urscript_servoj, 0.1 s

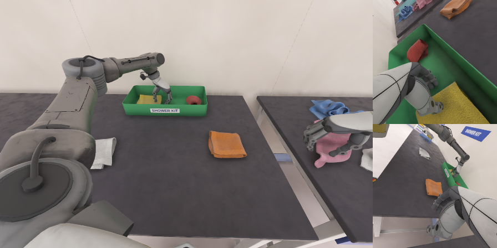R joints 82 75 -68 114 122 -59 -37, 568 -199 147, 1 0 -100, 3 100 0, 40, tips 14 23 134, 25 79 135, 6 79 135, -11 80 131. L joints 75 68 -77 60 116 -73 -61, 694 526 31, -13 25 -96, -43 86 28, 43, tips 14 -21 134, 25 -80 135, 7 -80 135, -12 -80 131. Torso joints 588. Base. Head 29 41. Camera 130 41 494, 66 36 -66, 48 -88 0
servoj([1.4259, 1.3160, -1.1918, 1.9963, 2.1370, -1.0345, -0.6439]) # right
rq_move(156) # right
set_thumb([0.014, 0.023, 0.134]) # right
set_index([0.025, 0.079, 0.135]) # right
set_middle([0.006, 0.079, 0.135]) # right
set_ring([-0.011, 0.080, 0.131]) # right
servoj([1.3025, 1.1874, -1.3461, 1.0432, 2.0286, -1.2712, -1.0564]) # left
rq_move(150) # left
set_thumb([0.014, -0.021, 0.134]) # left
set_index([0.025, -0.080, 0.135]) # left
set_middle([0.007, -0.080, 0.135]) # left
set_ring([-0.012, -0.080, 0.131]) # left
set_torso([0.588])
set_base([0.000, 0.000, 0.0000])
set_head([0.4977, 0.7219])

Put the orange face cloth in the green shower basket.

servoj([1.4270, 1.3162, -1.1911, 1.9960, 2.1383, -1.0360, -0.6435]) # right
rq_move(157) # right
set_thumb([0.014, 0.022, 0.134]) # right
set_index([0.024, 0.080, 0.135]) # right
servoj([1.3106, 1.1852, -1.3477, 1.0465, 2.0275, -1.2759, -1.0473]) # left
rq_move(151) # left
set_thumb([0.013, -0.021, 0.134]) # left
set_index([0.024, -0.080, 0.135]) # left
set_middle([0.006, -0.080, 0.135]) # left
set_torso([0.587])
set_base([0.000, 0.000, -0.0003])
